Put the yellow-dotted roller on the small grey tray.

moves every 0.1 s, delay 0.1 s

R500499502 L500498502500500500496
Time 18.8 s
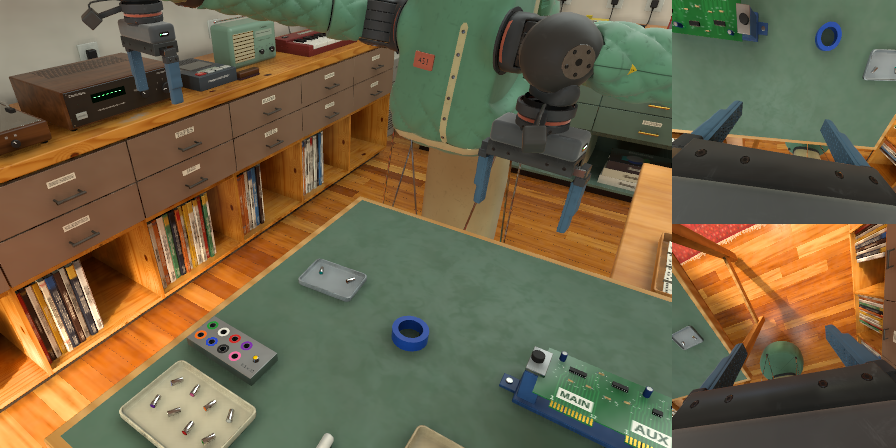C533 R415567467500600500424500565110e402530593 L563585390500600500424500565110e686548415

L496499501
L490500498500500500486
L479502495
L466503491500500500488
L455506489
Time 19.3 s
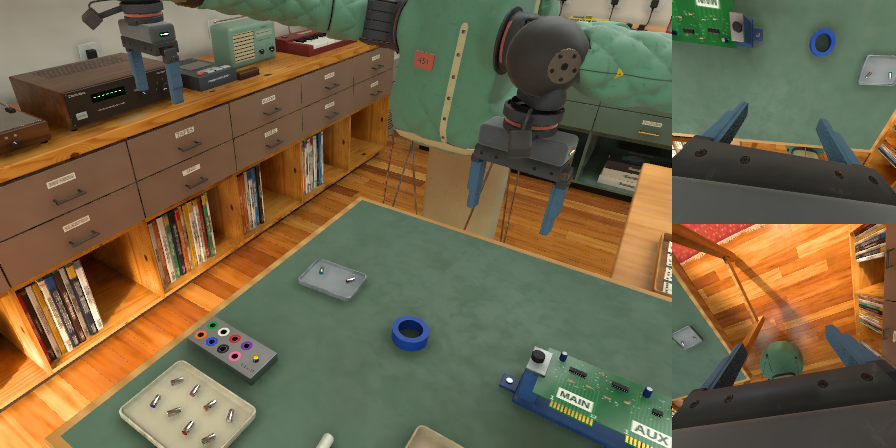C533 R415567468500600500424500565110e402530593 L557586388500600500424499565087e682548413

L450508487499500500487e448497481
L449508486
L448507486499500500488
L449509487
L448510486500500501487e443501489
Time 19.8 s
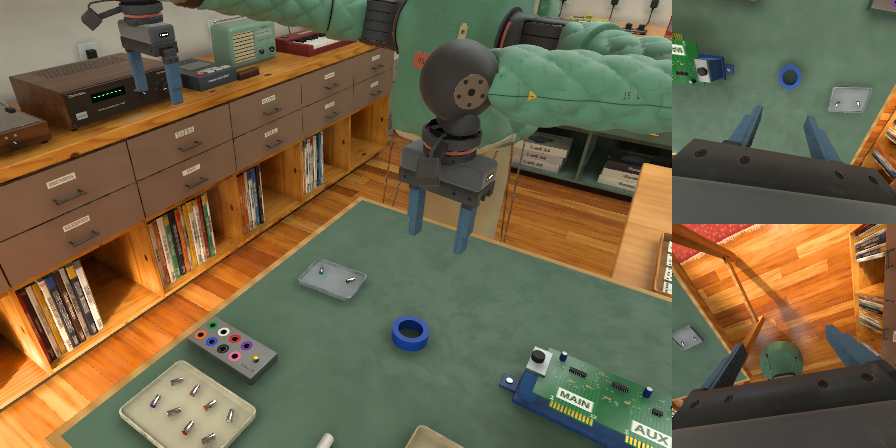C533 R415567468500600500424500565110e402530592 L530591380500600500424500565059e657547404

R500498501 L449511486
L449512486499500500487
L449513486
L448514486499500501491
L450516487e442509501
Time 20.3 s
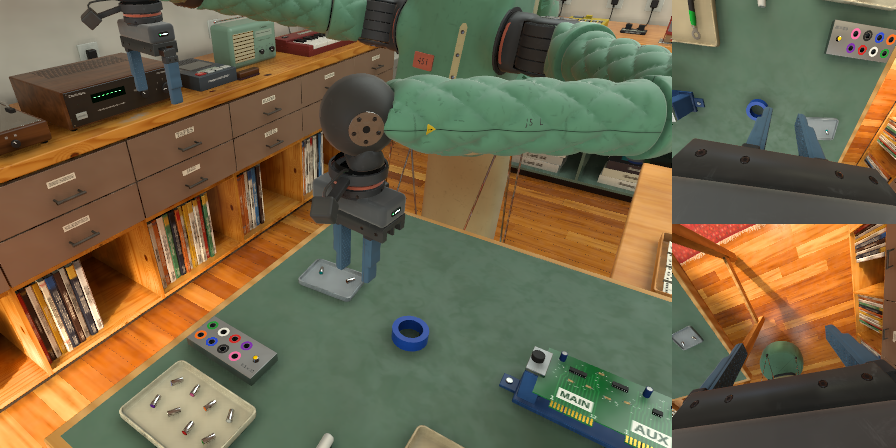C533 R415567467500600500424500565110e402530593 L503598371501600501424500565025e629548400

L451518487e438510503
L453520486e440512506
L456525487e440514508
L462529489
R501498501 L471529492
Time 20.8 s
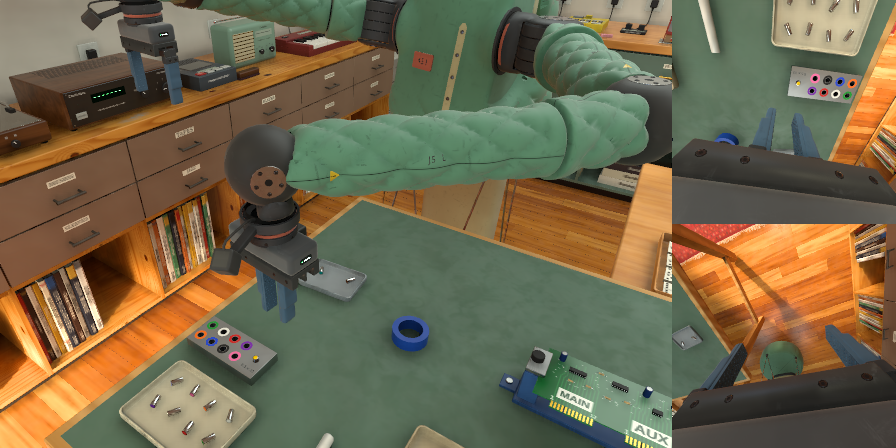C533 R414567468500600500424500565110e402530593 L477610364500600501424500565024e601552402

L483524495
L493519497
L498511499
R502498500 L501506500
hold
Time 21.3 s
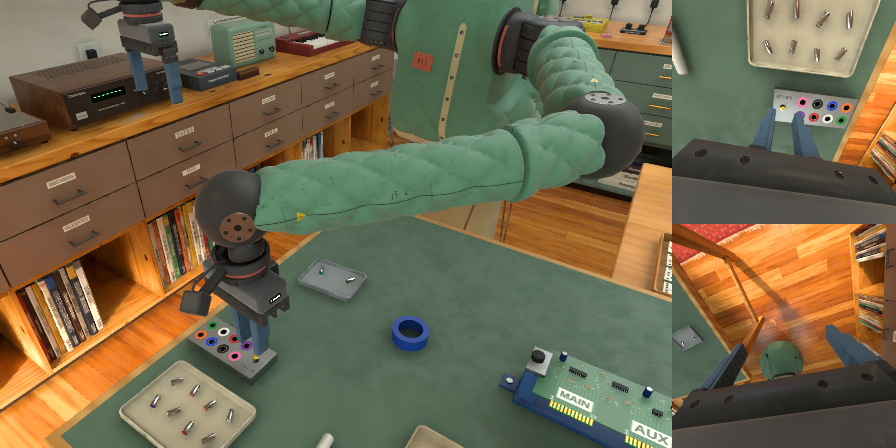C533 R414567468500600500424500565110e402530593 L470621362500600500424500565024e591558404

L501499500
hold
R501498501
L501498501
hold
L501498501
L502497501
hold
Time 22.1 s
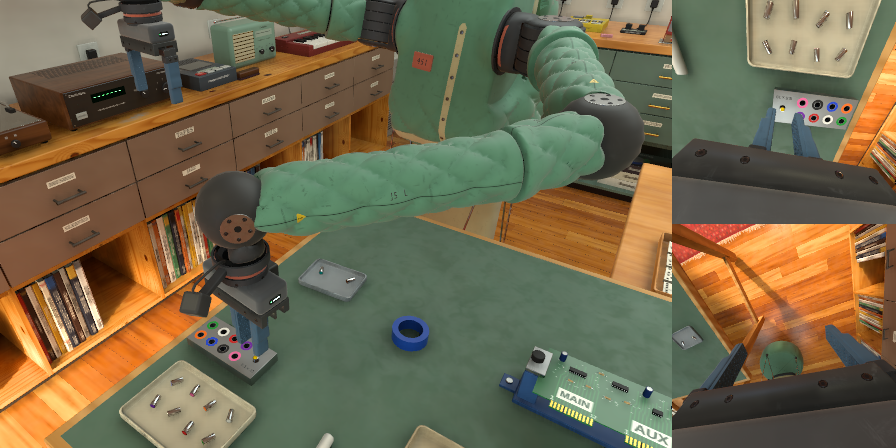C533 R414567468500600500424500565110e402530593 L470621362500600500424500565024e591558404

hold
L501498501
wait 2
L502503500
L502509500
L502513500
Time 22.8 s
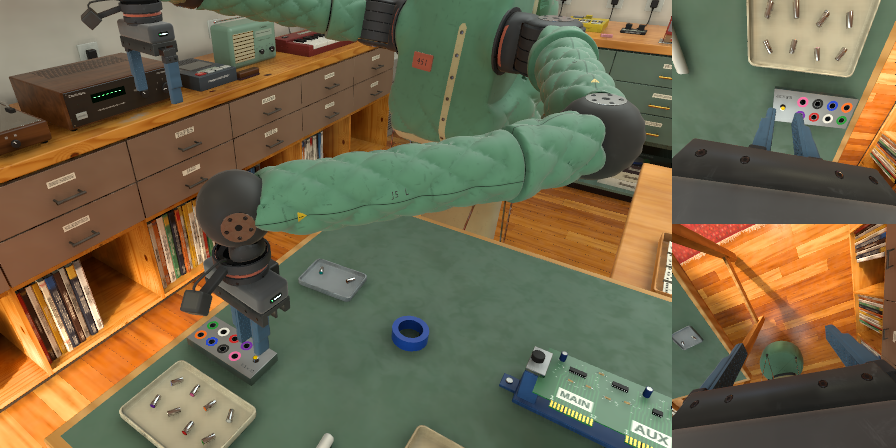C533 R414567468500600500424500565110e402530593 L470622362500600500424500565024e591559404

L501513500
L501510500e486507503
L501506501
L501501501
hold
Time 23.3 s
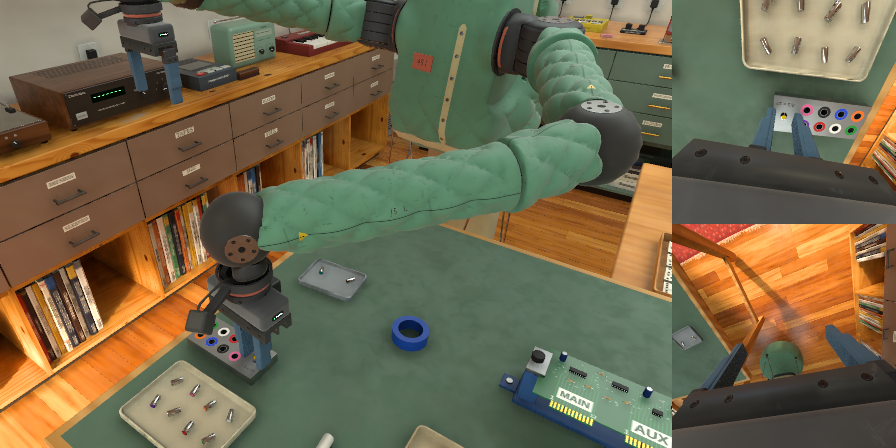C533 R414567468500600500424500565110e402531593 L470628362500600500424500565024e591561404

L501498500500500500476
hold
R501499500
hold
hold
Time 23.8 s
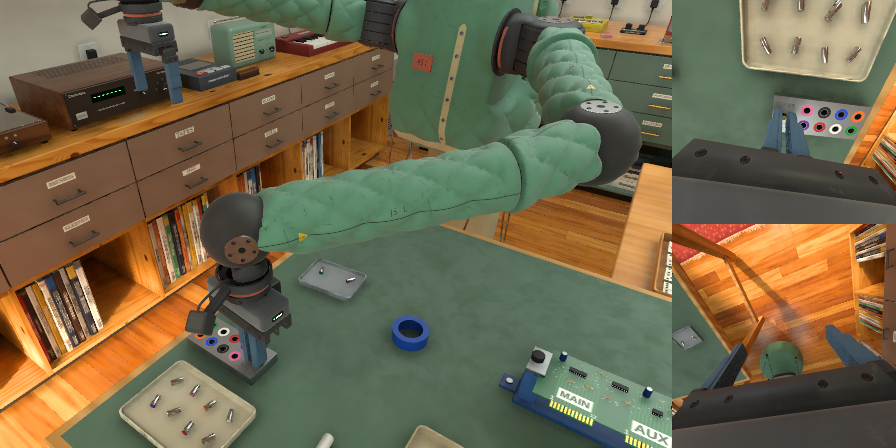C533 R414567468500600500424500565110e402531593 L470628362500600500424500565007e590561404

hold
L501495501
L501491501
L501486501
L502482502
L507479511
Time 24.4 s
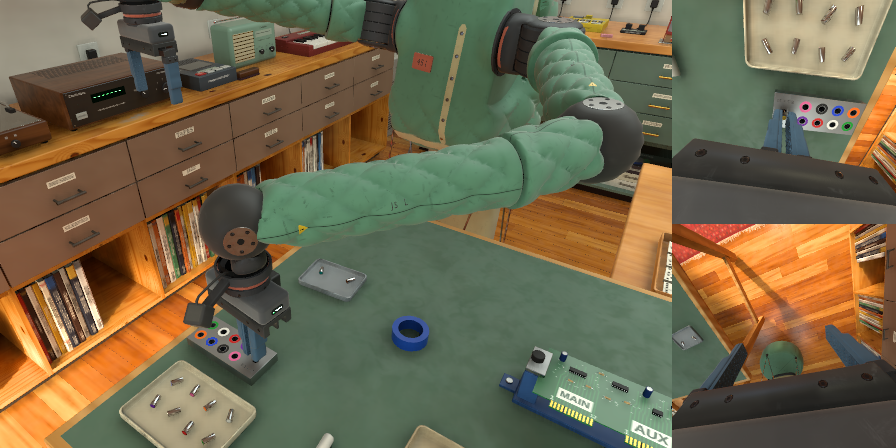C533 R414567468500600500424500565110e402531593 L470624362500600500424500565007e591560404

L512480521
L519484533e518497496
L524490542e523499495
L526495545e523501496
L526498545e522504496
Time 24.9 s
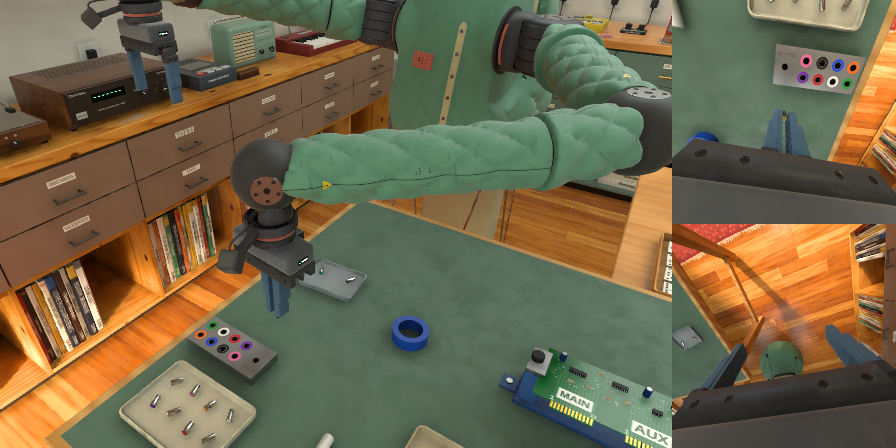C533 R415567468500600500424500565110e402530593 L479617377499600499424500565007e603556401

Re501502492 L526500546e521504497
L525501547e519504498
L524505544e516507499
L522508541e514508499
L518514532e508509499
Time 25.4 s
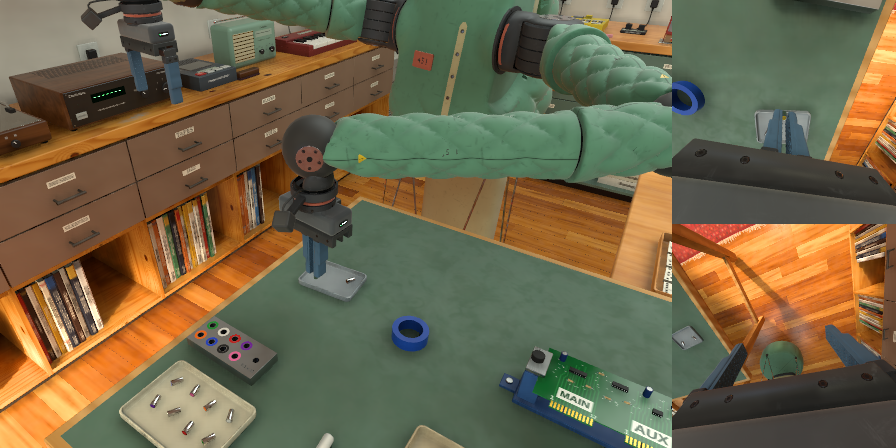C533 R415567468500600500424500565110e402530593 L492619400499600499424500565007e618556400

L513516522e503510500
L507515512
L503510505
L501504502
hold
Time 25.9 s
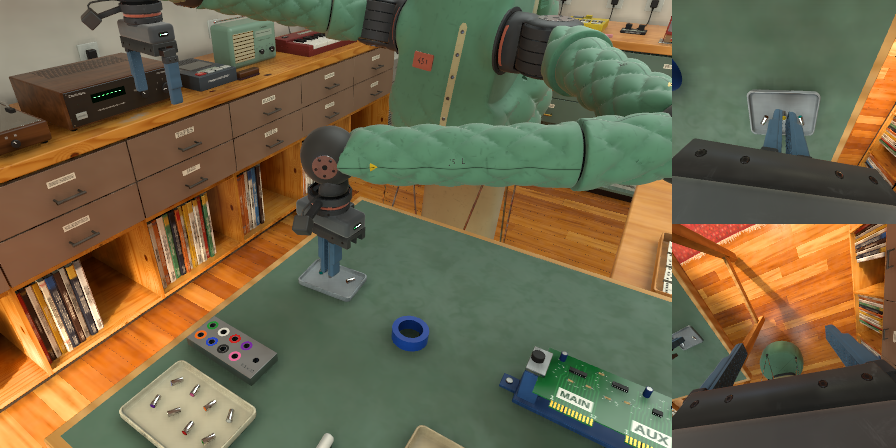C533 R414567468500600500424500565110e402530593 L496626408500600500424500565007e622559400

hold
hold
L501500500
L501502500
L500504501
L500504501
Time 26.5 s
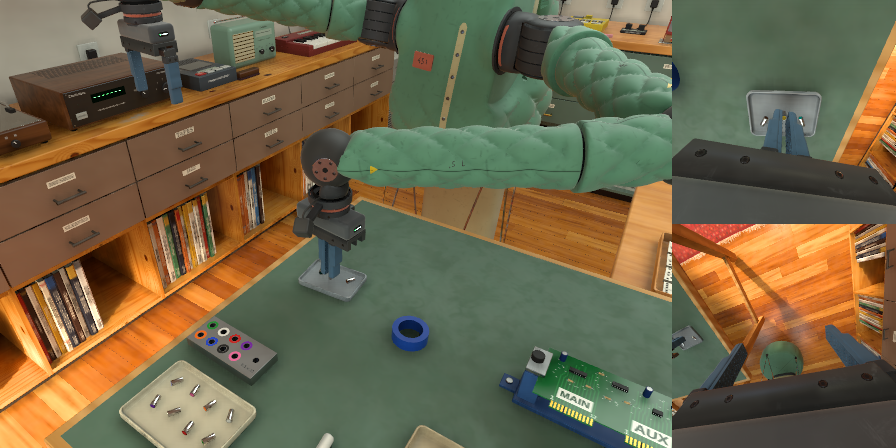C533 R414567468500600500424500565110e402530593 L496627408500600500424500565007e622559400

L501503501
L501501501
L501501501
L500501500
L500501500
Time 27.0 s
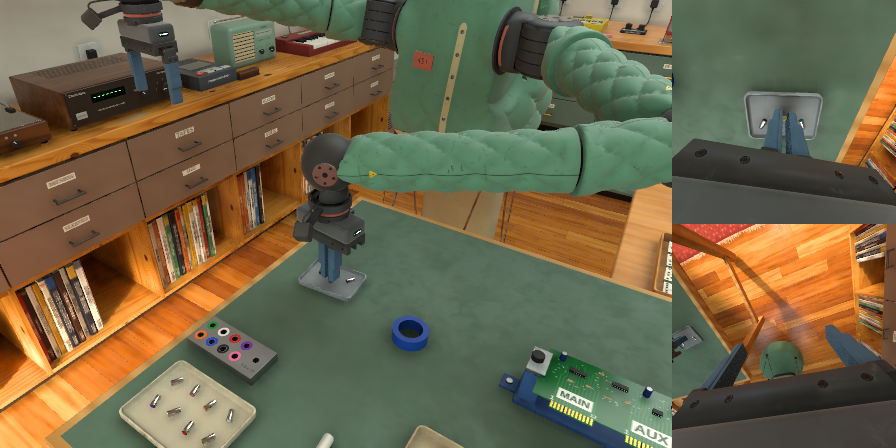C533 R415567468500600500424500565110e402530593 L496629409500600500424500565007e622560400

L501499501
hold
hold
hold
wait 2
L500499500500500500513
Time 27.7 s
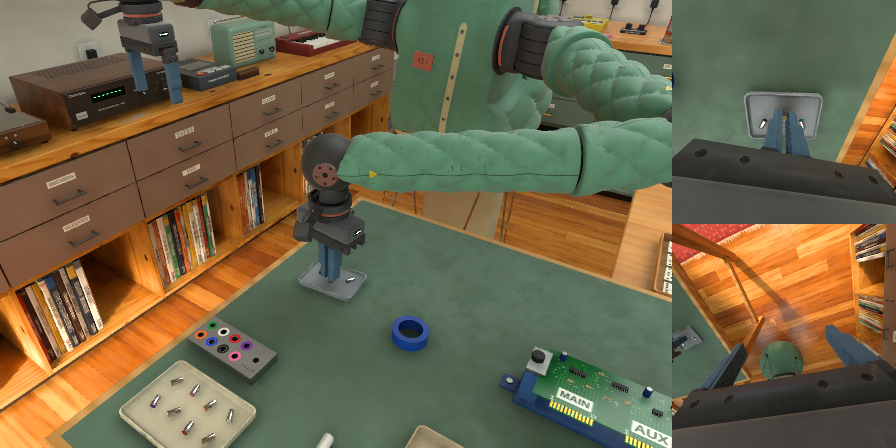C533 R415567468500600500424500565110e402530593 L496629409500600500424500565007e622561400

hold
hold
L501498501
L501495501
L501489501
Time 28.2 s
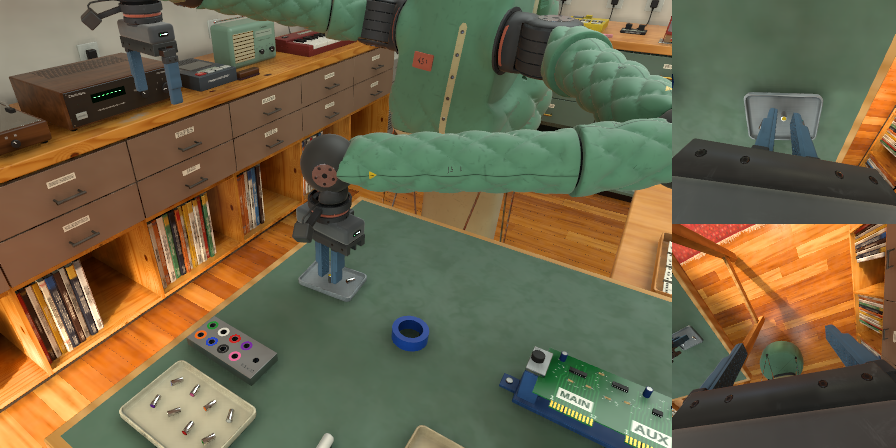C533 R414567468500600500424500565110e402530593 L496629408500600500424500565020e622561400

L501480501
L501468501
L501463501
Re501502492 L500464501e494486500
L500473501
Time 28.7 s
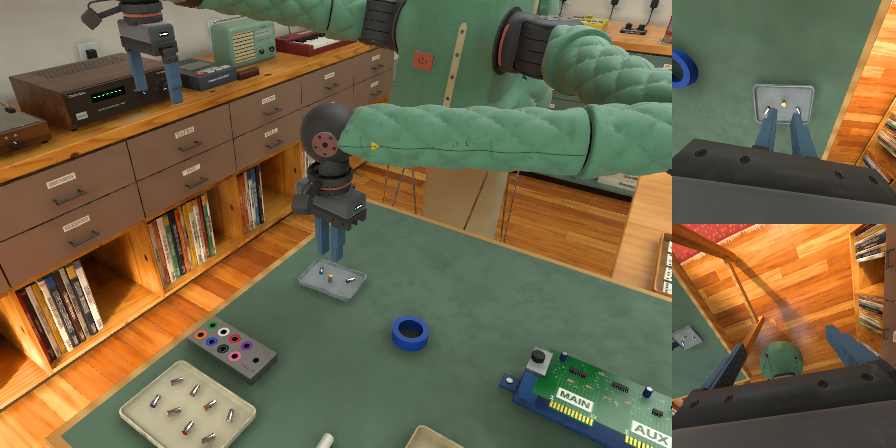C533 R415567468500600500424500565110e402530593 L496615409500600500424500565020e623556400

L500481501
L501489500
L501495500
hold
hold
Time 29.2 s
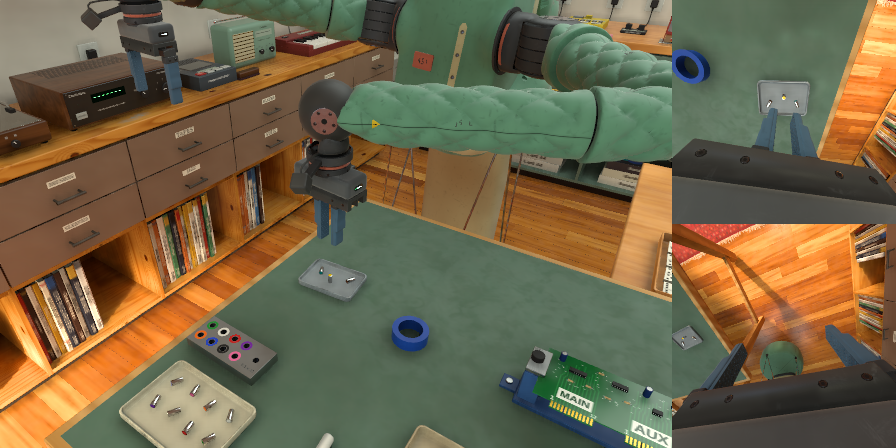C533 R414567468500600500424500565110e402530593 L496609409500600500424500565020e623552400

hold
hold
hold
hold
hold
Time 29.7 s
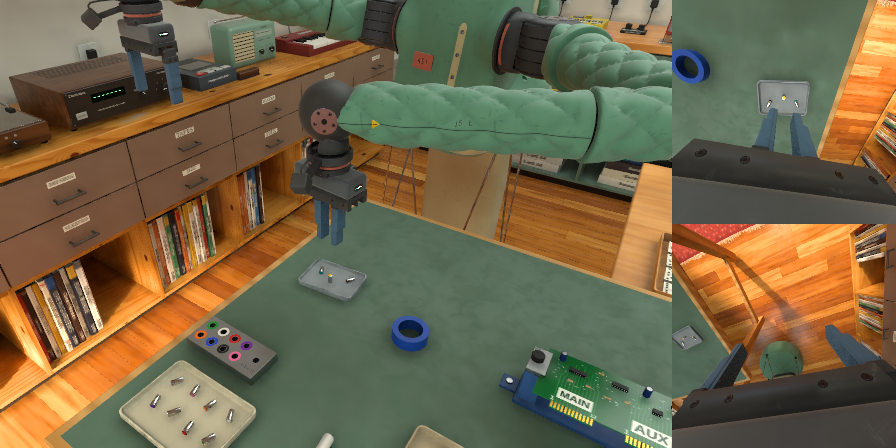C533 R415567468500600500424500565110e402530593 L496609409500600500424500565020e623552400

hold
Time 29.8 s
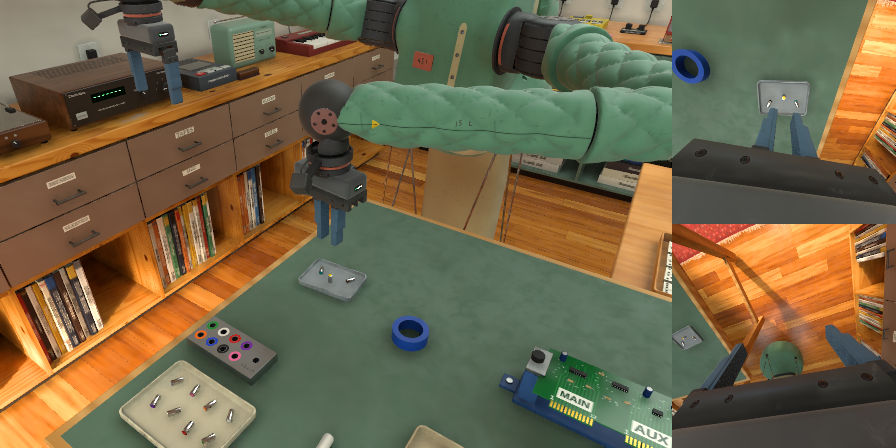C533 R415567468500600500424500565110e402530593 L496609409500600500424500565020e623552400

hold
hold
hold
hold
hold
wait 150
done
